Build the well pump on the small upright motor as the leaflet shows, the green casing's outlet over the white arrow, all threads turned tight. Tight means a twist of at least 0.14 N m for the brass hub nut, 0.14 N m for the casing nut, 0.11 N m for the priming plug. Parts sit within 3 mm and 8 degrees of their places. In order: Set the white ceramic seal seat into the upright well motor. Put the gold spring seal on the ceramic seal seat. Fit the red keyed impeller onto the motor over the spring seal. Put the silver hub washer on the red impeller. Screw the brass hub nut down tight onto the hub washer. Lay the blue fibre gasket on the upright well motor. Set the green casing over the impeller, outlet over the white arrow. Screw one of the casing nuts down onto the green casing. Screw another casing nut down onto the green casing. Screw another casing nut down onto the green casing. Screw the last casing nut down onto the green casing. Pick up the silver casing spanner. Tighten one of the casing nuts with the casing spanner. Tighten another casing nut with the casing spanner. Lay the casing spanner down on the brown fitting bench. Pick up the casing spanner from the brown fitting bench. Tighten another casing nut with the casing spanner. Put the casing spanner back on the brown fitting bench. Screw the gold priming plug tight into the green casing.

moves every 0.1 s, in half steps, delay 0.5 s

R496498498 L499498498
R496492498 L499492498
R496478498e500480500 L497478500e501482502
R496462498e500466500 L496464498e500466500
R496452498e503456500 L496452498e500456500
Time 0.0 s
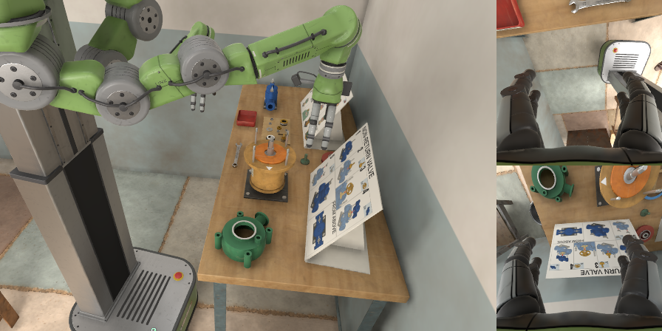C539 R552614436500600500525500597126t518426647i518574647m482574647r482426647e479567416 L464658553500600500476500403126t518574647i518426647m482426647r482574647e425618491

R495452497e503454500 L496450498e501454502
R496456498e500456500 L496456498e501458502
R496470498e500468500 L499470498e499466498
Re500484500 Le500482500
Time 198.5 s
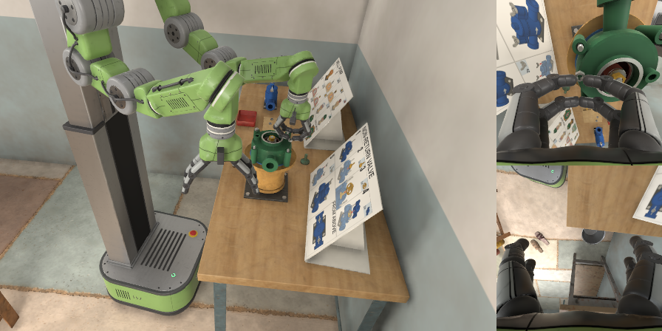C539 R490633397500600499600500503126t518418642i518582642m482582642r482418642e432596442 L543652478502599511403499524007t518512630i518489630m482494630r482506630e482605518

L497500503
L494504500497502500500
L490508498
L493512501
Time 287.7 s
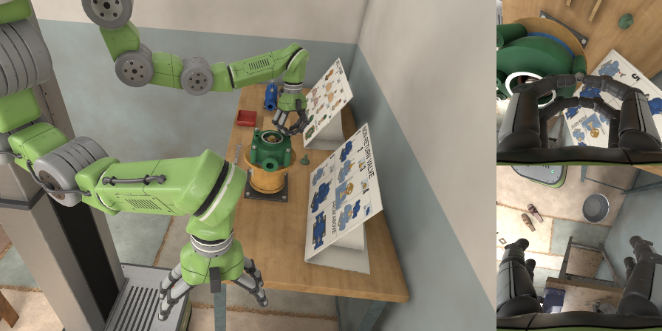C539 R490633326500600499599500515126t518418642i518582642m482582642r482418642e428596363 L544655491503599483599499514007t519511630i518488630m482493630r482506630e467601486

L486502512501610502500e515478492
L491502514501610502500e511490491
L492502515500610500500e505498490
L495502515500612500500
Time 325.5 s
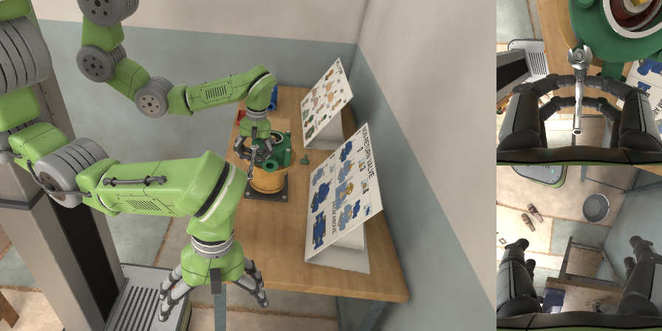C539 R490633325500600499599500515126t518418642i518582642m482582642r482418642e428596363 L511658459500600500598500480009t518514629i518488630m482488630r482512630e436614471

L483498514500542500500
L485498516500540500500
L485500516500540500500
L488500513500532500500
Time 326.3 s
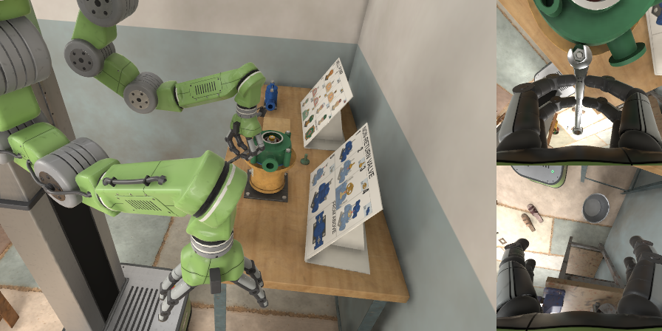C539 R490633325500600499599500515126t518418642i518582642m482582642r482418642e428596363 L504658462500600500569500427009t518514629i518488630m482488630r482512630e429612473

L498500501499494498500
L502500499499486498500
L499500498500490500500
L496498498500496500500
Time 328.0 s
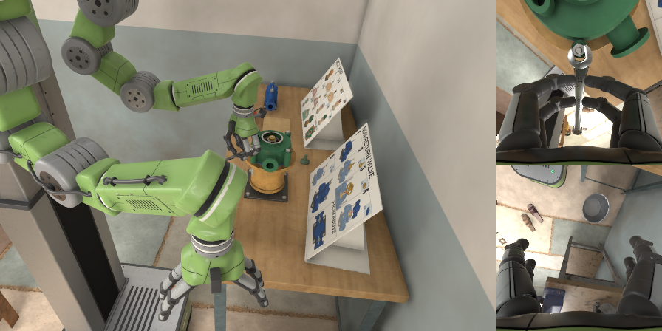C539 R491633326500600499599500515126t518418642i518582642m482582642r482418642e428596363 L502658462500600500563500422009t518514629i518488630m482488630r482512630e427612473

L495492494
L495488497
L496484498
L497480500
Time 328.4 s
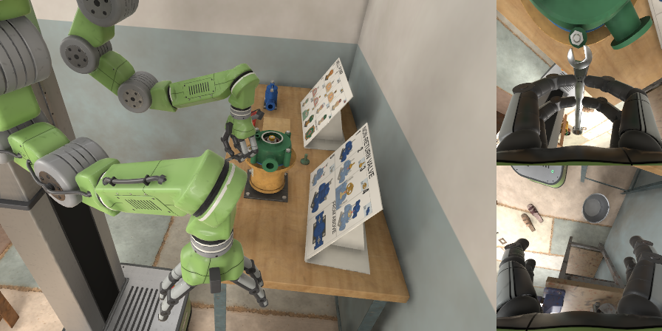C539 R490633326500600499599500515126t518418642i518582642m482582642r482418642e428596363 L500657459500600500563500423009t518514629i518488630m482488630r482512630e426612473

L498480501t501485492i499525480m499524482r499475480
L498480501i499525480m499524482r499475480
L500482503i499525480m499524482r499475480
L510482505500496500500
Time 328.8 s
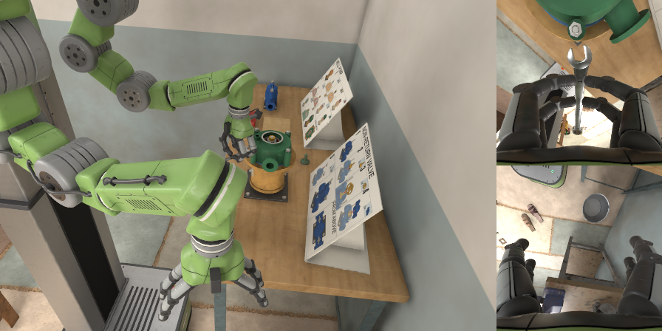C539 R490633326500600499599500515126t518418642i518582642m482582642r482418642e428596363 L499655458500600500563500423009t518514629i518488630m482488630r482512630e426611473

L526484509500492500500
L556488515500482500500
L578492522500470500500
L584494533500454500500
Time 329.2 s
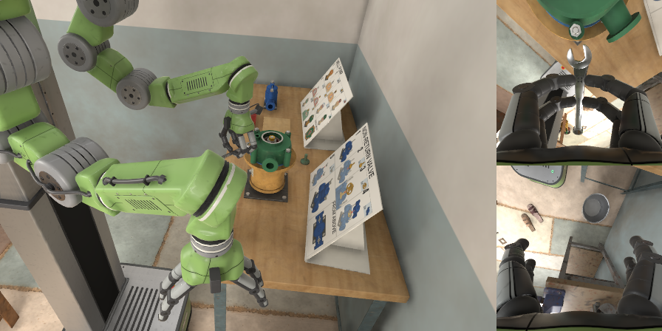C539 R490633326500600499599500515126t518418642i518582642m482582642r482418642e428596363 L499651458500600500563500423009t519514630i518488630m482488630r482512630e426609473

L574496542502440499500
L543498550502430499500
L514498549500426497500
L498496547500424497500
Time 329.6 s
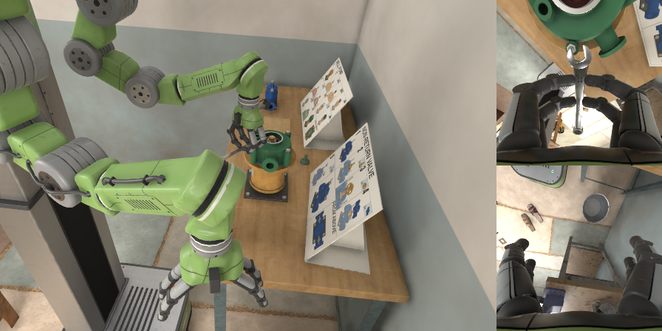C539 R490633325500600499599500515126t518418642i518582642m482582642r482418642e428596363 L510649461499600500573500432009t519514630i518488630m482488630r482512630e437607472

L497496542502424499500e502506511
L506498537500424500500e509500511
L515500535500426500500e518500511
L522500534500426500500e523498511
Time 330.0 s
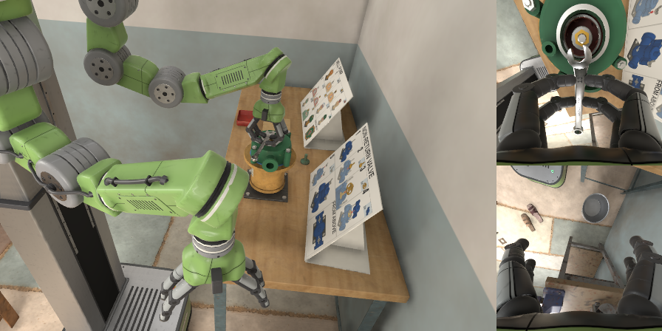C539 R491633326500600499599500515126t518418642i518582642m482582642r482418642e428596363 L522649471499600500597501476009t519514630i518488630m482488630r482512630e447608474

L528498532502426499500e528494510
L529498533502426499500
L532498533500426500500
L533498535500426500500
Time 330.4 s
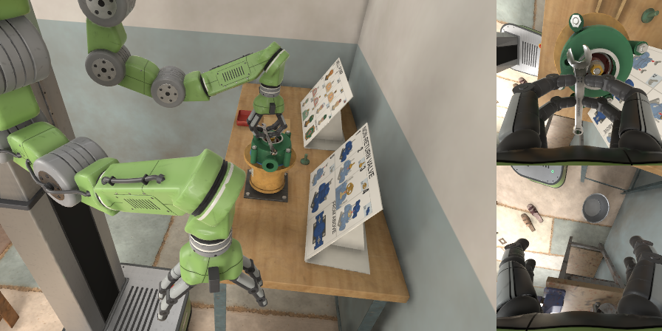C539 R490633326500600499599500515126t518418642i518582642m482582642r482418642e428596363 L523649479500600499594501533009t519514630i518488630m482488630r482512630e449608476

L533498535502426499500i499525479m499524482r499475480
L533498535502426499500
L536496535502424499500
L537496537502424499500
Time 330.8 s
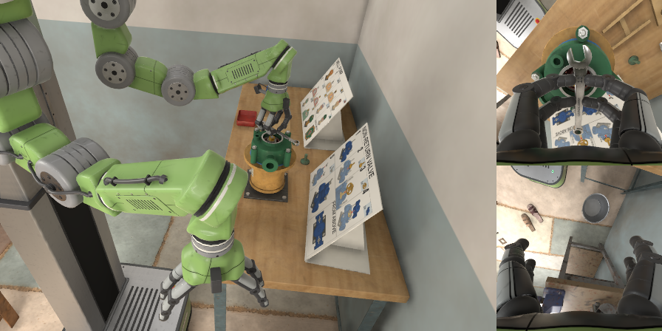C539 R490633326500600499599500515126t518418642i518582642m482582642r482418642e428596363 L530649486499600500562501579009t519514630i518488630m482488630r482512630e456608479

L539496538500426497500
L540498540500426497500
L542498543500426497500
L545496546502432499500
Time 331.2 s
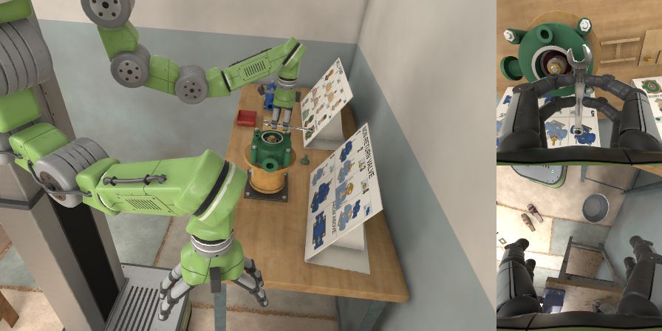C539 R490633326500600499599500515126t518418642i518582642m482582642r482418642e428596363 L538649494499600500510500600009t519514630i518488630m482488630r482512630e465608483

L544498544502440499500
L531508529500460497500
L516516515500478497500
L504510507500490497500
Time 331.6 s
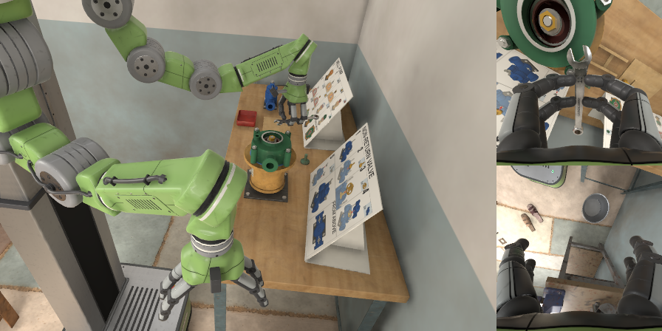C539 R490633326500600499599500515126t518418642i518582642m482582642r482418642e428596363 L547649503499600500454500589009t519514630i518488630m482488630r482512630e474605487

hold
hold
L497498497
hold
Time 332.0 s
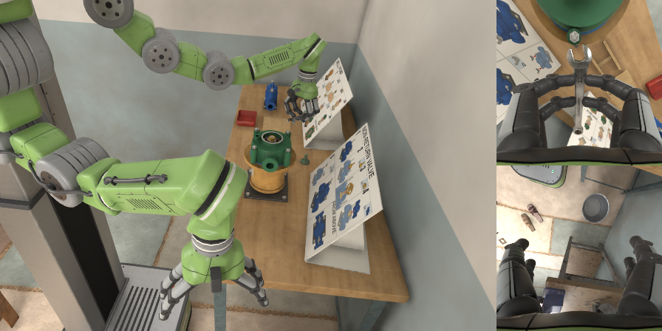C539 R491633326500600499599500515126t518418642i518582642m482582642r482418642e428596363 L555651510499600500428499570009t519514630i518488630m482488630r482512630e481600491

L499506498
L499514496
L496518495
L495518497
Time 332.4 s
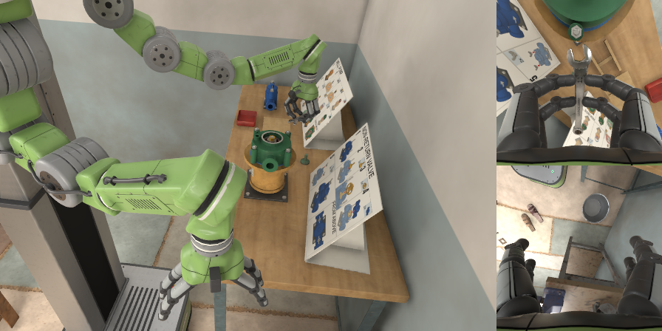C539 R490633326500600499599500515126t518418642i518582642m482582642r482418642e428596363 L555651510500600500427500569009t519514630i518488630m482488630r482512630e481600491

L495516497
L495510497
L495504497
hold
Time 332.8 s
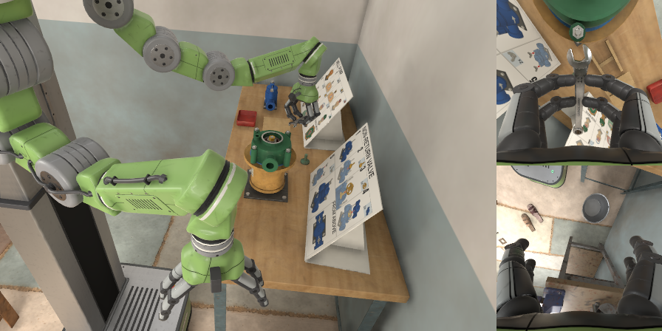C539 R491633326500600499599500515126t518418642i518582642m482582642r482418642e428596363 L555654510500600500427500569009t519514630i518488630m482488630r482512630e481601491

hold
hold
hold
L490498495500504500500
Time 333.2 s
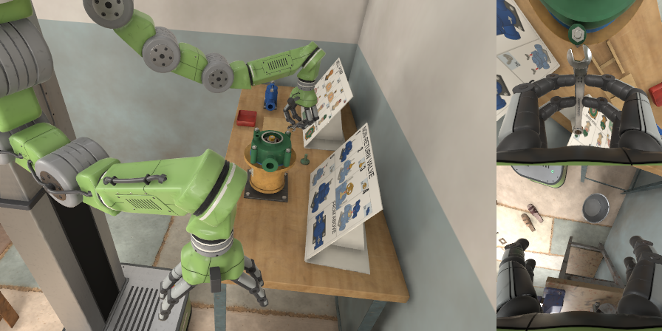C539 R490633326500600499599500515126t518418642i518582642m482582642r482418642e428596363 L555657509500600500427500569009t519514630i518488630m482488630r482512630e480603491

L486498491500508500500
L494496490502510499500
L502496490502510499500
L505498488500516500500
L505498488500524500500
L505498488500526500500
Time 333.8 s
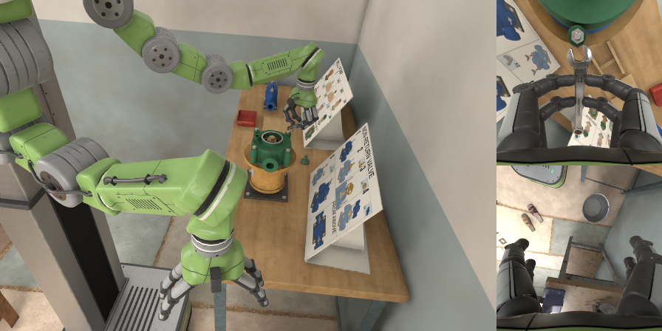C539 R491633326500600499599500515126t518418642i518582642m482582642r482418642e428596363 L554658509500600500429500570009t519514630i518488630m482488630r482512630e479604490

L504498486500522500500
L499498487500518500500
L498496489500514500500
L496498493500508500500
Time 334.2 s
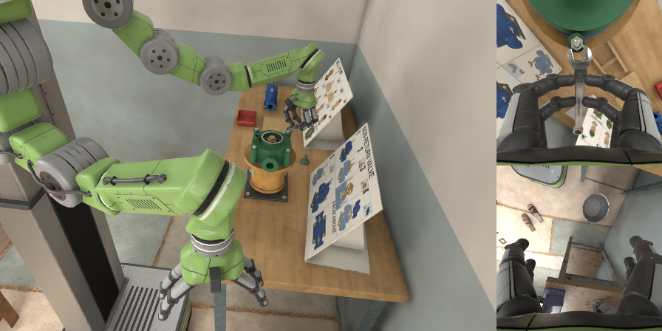C539 R490633326500600499599500515126t518418642i518582642m482582642r482418642e428596363 L555657507500600500437500578009t519514630i518488630m482488630r482512630e480603489

hold
L496496498
Lt499485493m499524482
hold
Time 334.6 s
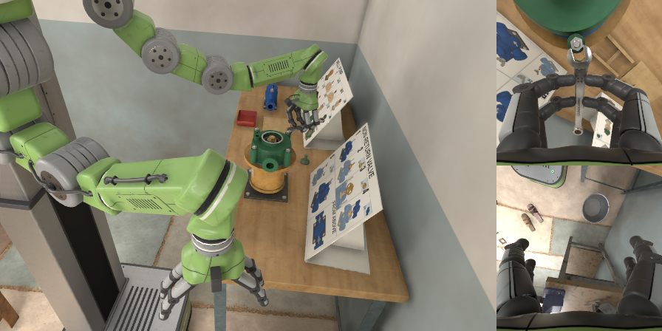C539 R490633326500600499599500515126t518418642i518582642m482582642r482418642e428596363 L556657504500600500450500587009t519514630i518488630m482488630r482512630e480603488

L497498500
hold
L495498497
L490496495
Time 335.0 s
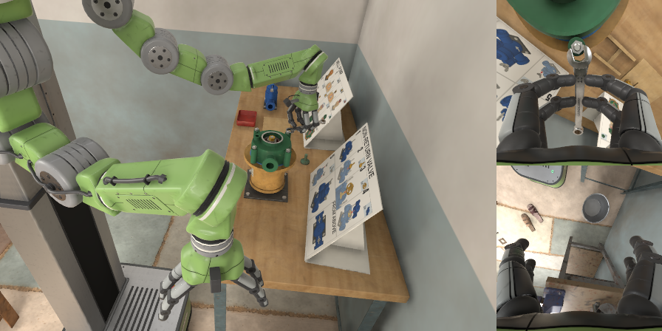C539 R490633326500600499599500515126t518418642i518582642m482582642r482418642e428596363 L556657504500600500452500588009t519514630i518488630m482488630r482512630e480603488

L489498494
L490498495
L492498497i499525478m499524482r499475479
L495498497500502500500
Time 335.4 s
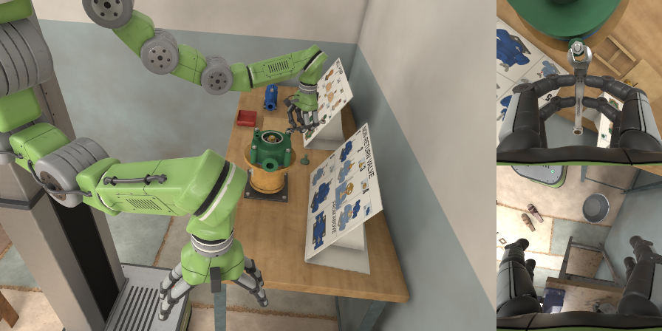C539 R490633326500600499599500515126t518418642i518582642m482582642r482418642e428596363 L555657504500600500452500588009t518513630i518488630m482488630r482512630e480603488

L495498497
hold
hold
hold
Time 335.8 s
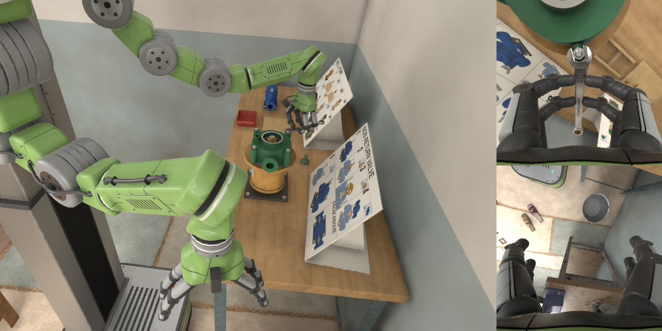C539 R491633326500600499599500515126t518418642i518582642m482582642r482418642e428596363 L554657502500600500452500588009t518513630i518488630m482488630r482512630e478604487

L496498493500518500500
L500498484500534500500
L500498482500540500500
L500498482500542500500t500488495i499523481m499521486r499478483
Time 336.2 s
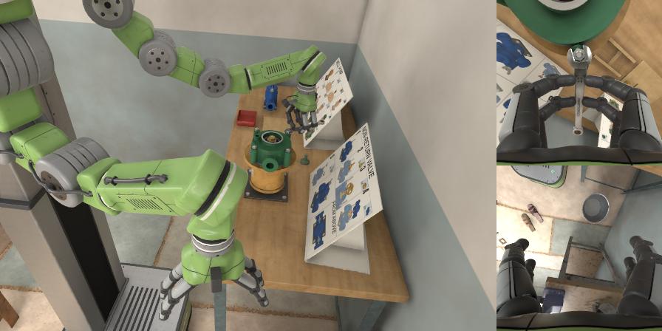C539 R491633326500600499599500515126t518418642i518582642m482582642r482418642e428596363 L554657502500600500453500588009t518513630i518488630m482488630r482512630e478605487

L497498481500544500500t500491496i499520484m499518489r499481486
L496498480500544500500t500494498i499516487m499514492r499484489
L494500481500544500500t500496499i499513490m499510494r499488491
L493500482500544500500t500498500i499509493m499506497r499491494
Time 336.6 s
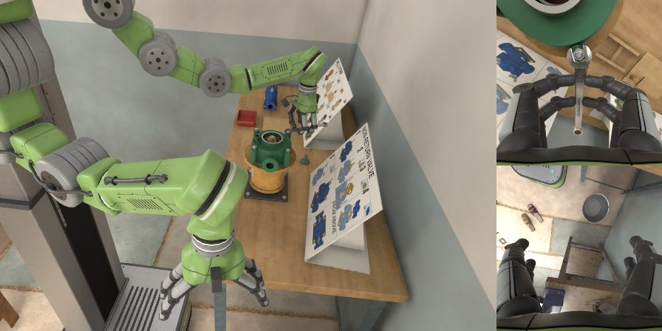C539 R491633326500600499599500515126t518418642i518582642m482582642r482418642e428596363 L555657500500600500471500596009t518513630i518488630m482488630r482512630e479604486

L491498481498544501500t500499500i499505496m499502499r499495496
L489500481498542501500
L489500481500542500500
L487500479500544500500t500499500i499506496m499501500r499493496
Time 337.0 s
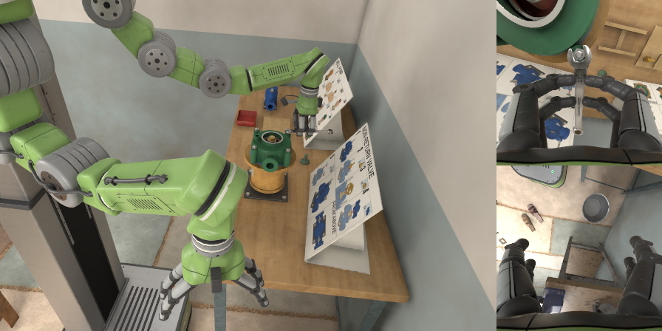C539 R491633326500600499599500515126t518418642i518582642m482582642r482418642e428596363 L556657496500600501502499600009t518514630i518488630m482489630r482512630e479604484

L486500481500544500500i499505496m500501499r499493496
L484500482500542500500i499505496r499492496
L484500485498534501500i499506496m500501499r499492496
L485500489498524501500i499506496r499492495
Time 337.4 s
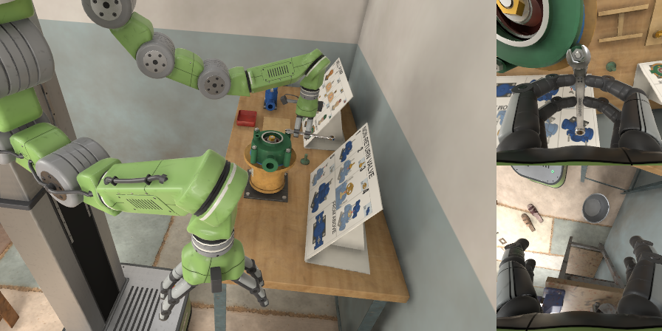C539 R491633326500600499599501515126t518418642i518582642m482582642r482418642e428596363 L555657493500600500533500594010t518514630i518487630m482490629r482514630e478604483

Li499505496r499492496
hold
L492498497500502500500t500499500i499505497r499492496
Li499505496r499492495
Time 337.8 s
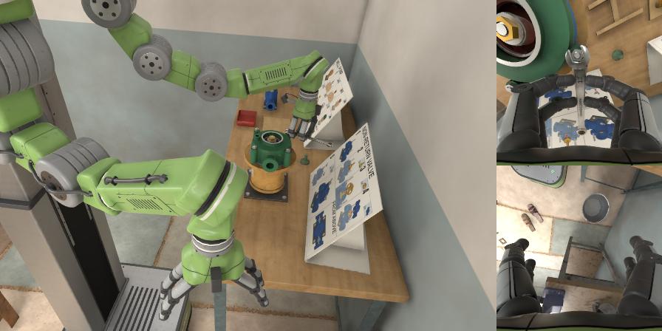C539 R491633326500600499599501515126t518418642i518582642m482582642r482418642e428596363 L554657489501600500558499581010t518514630i518487630m482490629r482515631e477605481

L492500497500500500500i499505496r499492495
L496500501498486501500i499505496r499492495
L498498507498474501500i499505497r499491496
L500498506500482500500i499505497r499492496
L501500502i499505497m500503499r499494497
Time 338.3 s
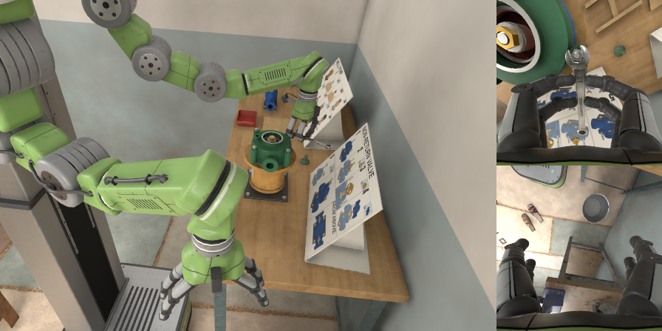C539 R491633326500600499599500515126t518418642i518582642m482582642r482418642e428596363 L553657489501600500563499578010t518514630i518487630m482490629r482515631e476605481

L502498499i499505497r499494497
L503496497i499505497r499494497
L502498499i499505497r499494497
Li499505497r499494496
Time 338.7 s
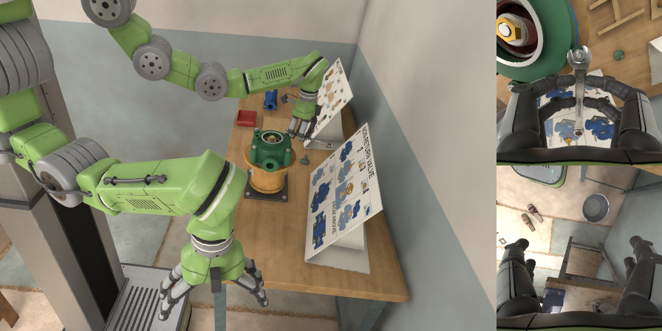C539 R490633326500600499599500515126t518418642i518582642m482582642r482418642e428596363 L554657490500600500553500585010t518514630i518487630m482488629r482513630e477605481

Li499505497r499495496
Li499505497r499495496
Li499504497r499495496
L502498499i499504497r499494496
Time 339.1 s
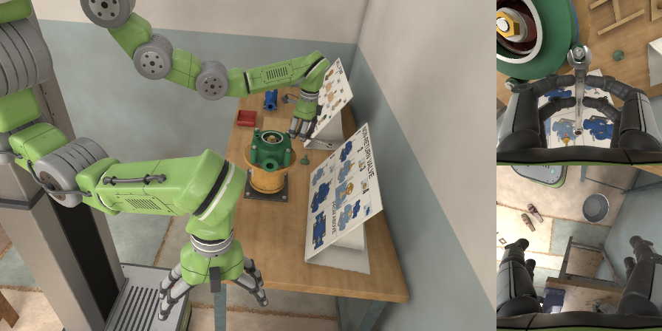C539 R490632326500600499599500515126t518418642i518582642m482582642r482418642e428596363 L555657490500600500552500585010t518514630i518488630m482488629r482513630e478604481

L506498498i499504497r499494496
L510498496i499504497m500504498r498494496
L513496494t500499499i499504497r498494496
L512496495i499504497r498494496
L510494496i499504497r498494496
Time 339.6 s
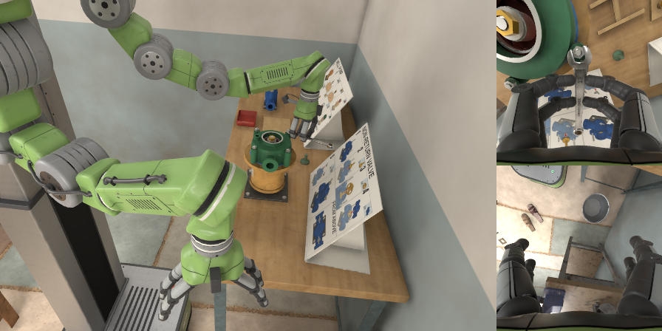C539 R490633326500600499599500515126t518418642i518582642m482582642r482418642e428596363 L555657489500600500552500585010t518514630i518487630m482488629r482513630e478604481

L509494498i499504498r498494496
L504494499i499504498r498494496
L502488499i499504498r498494496
L502482499i499504498r498495497
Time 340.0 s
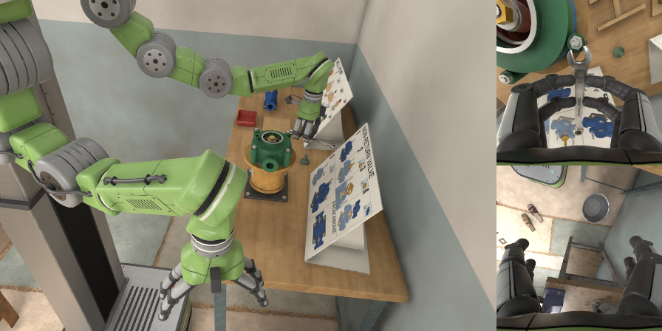C539 R491633326500600499599500515126t518418642i518582642m482582642r482418642e428596363 L558657488500600500553500585011t518514630i518488630m482489629r482513630e481601481

L500480500i499504498r498495497
L497478500i499504498r498494496
L494480500i498504498r498494496
L496480498500498500500i498504498r498494496
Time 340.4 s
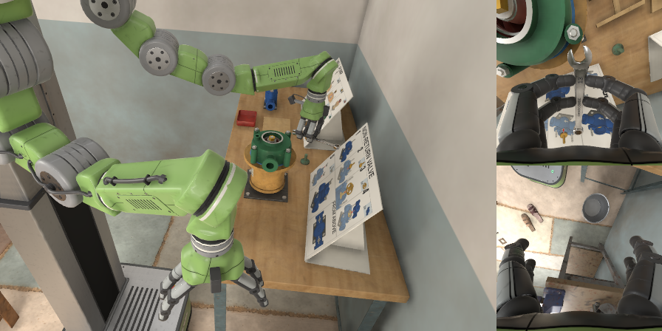C539 R490633326500600499599500515126t518418642i518582642m482582642r482418642e428596363 L560656488500600500552500585011t518515630i518488630m482488629r482513630e483599481

L496480495500494500500i498504499r498495497
L495480491500488500500i498504499r498495497
L491486487500472500500i498504498r498495497
L490492482500456500500i498503498r498495497
